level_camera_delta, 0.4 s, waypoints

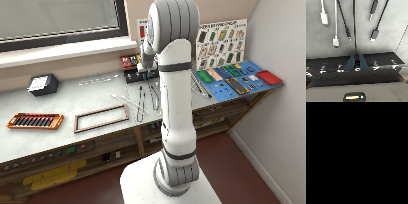R -43 533 657, -8 96 26, -96 0 -29, 15. Base. Camera 572, 0 77 64, 100 0 0

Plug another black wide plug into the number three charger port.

R501500498499500500510
